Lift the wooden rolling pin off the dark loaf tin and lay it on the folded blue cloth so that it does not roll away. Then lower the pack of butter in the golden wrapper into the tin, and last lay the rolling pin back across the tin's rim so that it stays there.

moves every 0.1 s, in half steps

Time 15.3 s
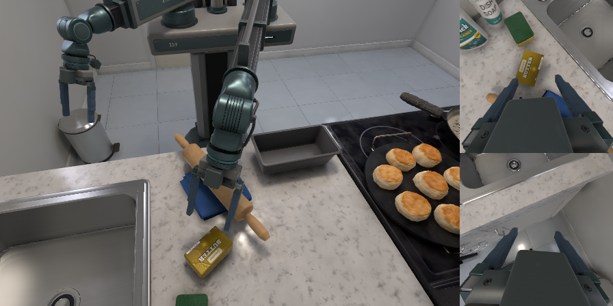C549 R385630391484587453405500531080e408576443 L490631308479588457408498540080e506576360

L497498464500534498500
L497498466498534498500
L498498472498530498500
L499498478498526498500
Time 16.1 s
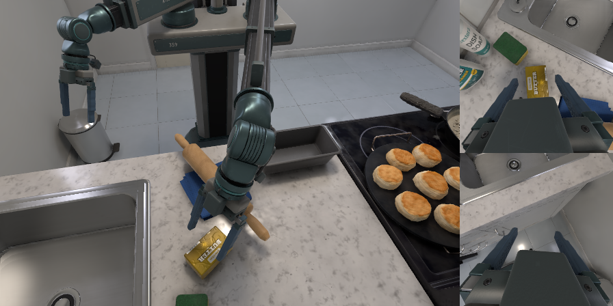C549 R385630391484587453405500531080e408576443 L489632297467588466428500569080e511576344

L500496502
hold
hold
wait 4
R500502502 L502500502
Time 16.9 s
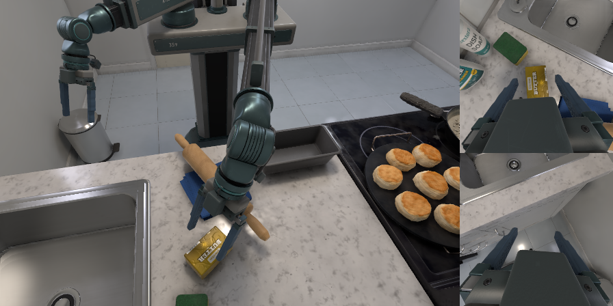C549 R385631391484587453405500531080e408576443 L489632297468588466428500569080e511576344

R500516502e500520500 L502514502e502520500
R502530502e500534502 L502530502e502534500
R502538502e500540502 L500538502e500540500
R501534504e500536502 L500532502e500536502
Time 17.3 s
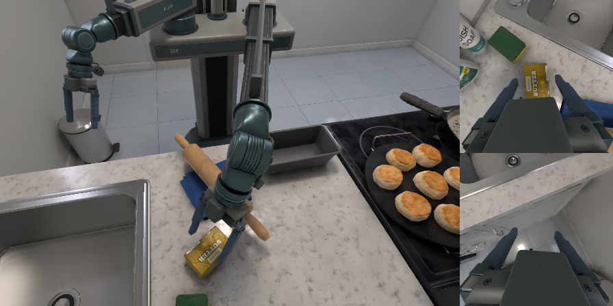C549 R385638391484587453405500531080e408582443 L489639297468588466428500569080e511582344

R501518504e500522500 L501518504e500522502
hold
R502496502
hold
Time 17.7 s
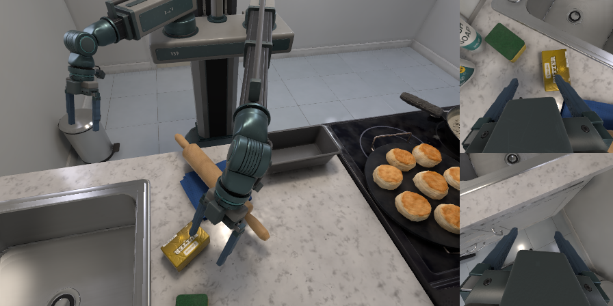C549 R385639391484587453405500531080e408585443 L489641297468588466428500569080e511585344

hold
hold
hold
L479496507
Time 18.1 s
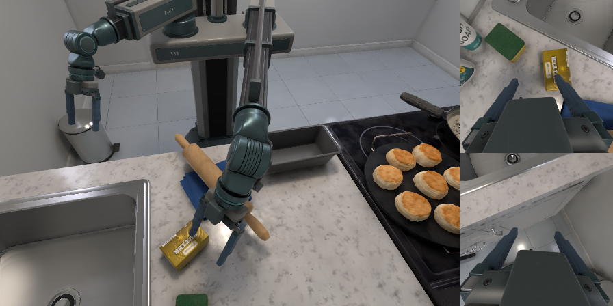C549 R385639391484587453405500531080e408585443 L489641297468588466428500569080e511585344

L457496512
L448496515
L452496517
L463496513
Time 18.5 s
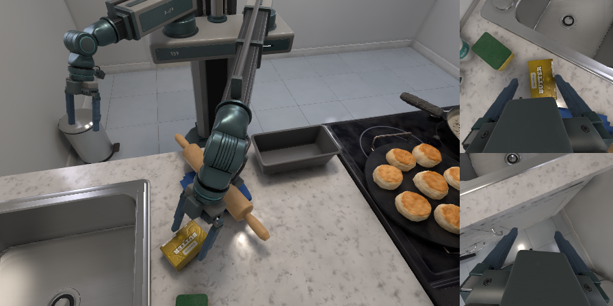C549 R385640391484587453405500531080e408585443 L477641300468588466428500569080e502585347

L477496509
L491496505
hold
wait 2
R500508502e500512500 L500506502e500512500
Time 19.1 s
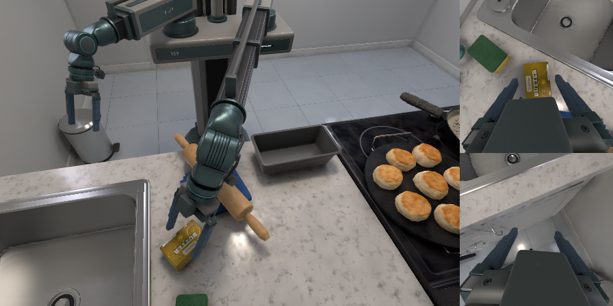C549 R385640391484587453405500531080e408585443 L475641300468588466428500569080e499585347

R500524502e500528500 L500522502e500528500
R502536502e500538500 L502536502e500538500
R502536502e500540502 L502536502e500540500
R501528504e500532502 L502526502e500532500
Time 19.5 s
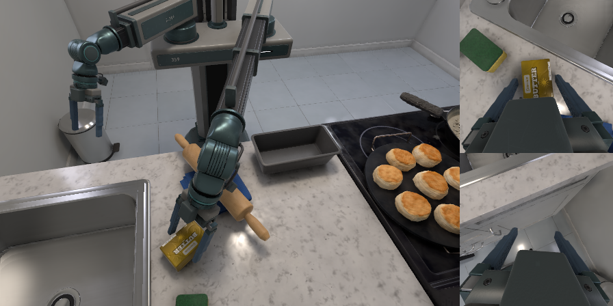C549 R385647391484587453405500531080e408592443 L475648300468588466428500569080e499592347

Re500514502 L500510502e500514502
hold
R502494502
hold
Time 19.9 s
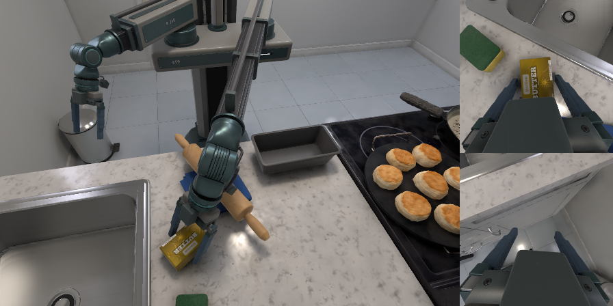C549 R385649391484587452405500531080e408594443 L475650300468588466428500569080e499594347

hold
L501496504
L499496506500500500497
L501496506
hold
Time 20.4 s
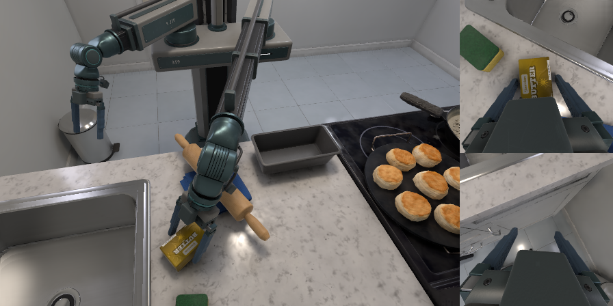C549 R385649391484587452405500531080e408594443 L475650301468588466428500569080e499594348

L502496502498500500496
L500496502498500500497
hold
L500496502500500502497
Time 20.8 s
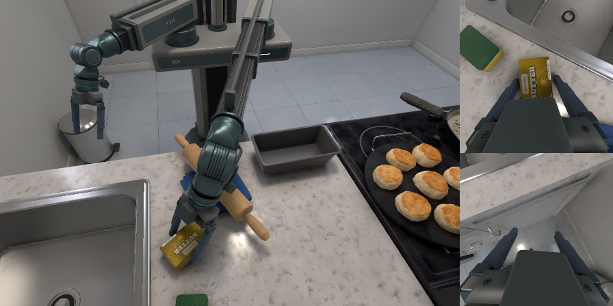C549 R385649391484587452405500531080e408594443 L475650301468588466428501569074e499594348

hold
L502496502500500500497
hold
L502496502500500500497
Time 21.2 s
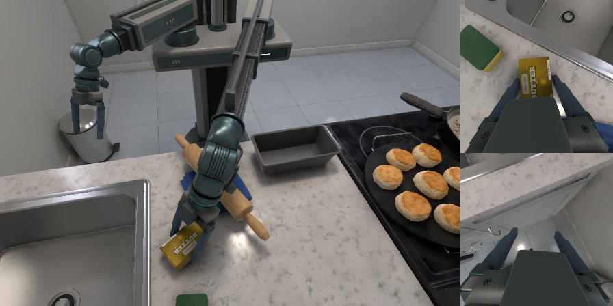C549 R385649391484587452405500531080e408594443 L475650301467588466428500569068e499594348

hold
L501496504500500500497
L501496504
L500496502500500500497
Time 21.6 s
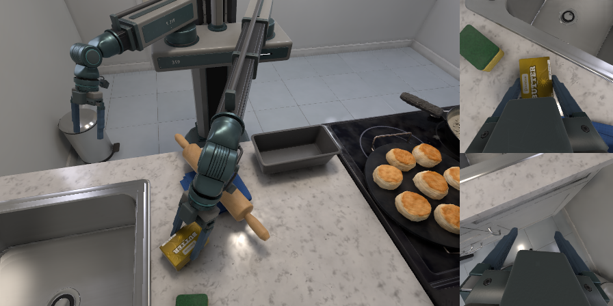C549 R385649391484587452405500531080e408594443 L475650301467588466428500569062e499594348

hold
hold
hold
R500494502 L502492502
R500482502e500486500 L502482502e500486502
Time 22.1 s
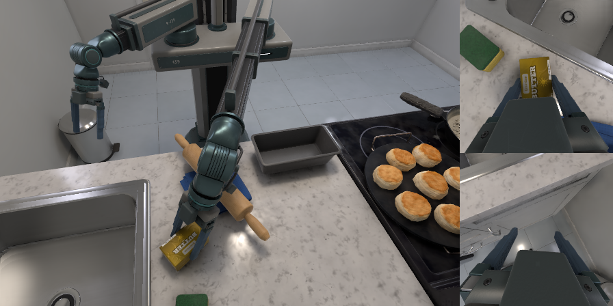C549 R385648391484587453405500531080e408594443 L475649301467588466428500569061e499594348

R503466504e500470500 L501464504e500470502
R503450504e501460504 L501450504e503460504
R502442502e503456506 L503438504e505456507
R500442502e501456506 L502438502e507456507
